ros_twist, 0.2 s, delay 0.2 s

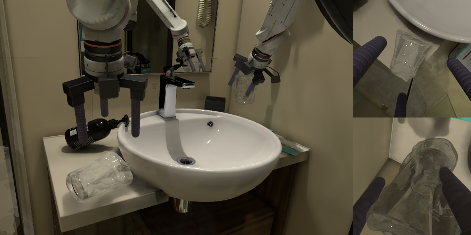R 776 -341 169, 54 -13 -83, -78 31 -55, 79. L 558 240 162, 24 -10 -97, -62 -78 -8, 102. Camera 44 382 361, 82 -49 -31, -50 -87 6

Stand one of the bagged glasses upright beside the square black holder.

right_twist: {linear: {x: 0.121, y: -0.098, z: -0.124}, angular: {x: -0.13, y: 0.03, z: -0.27}}
right_gripper: {position: 0.070}
left_twist: {linear: {x: 0.024, y: 0.019, z: -0.112}, angular: {x: 0.08, y: 0.07, z: -0.02}}
left_gripper: {position: 0.105}
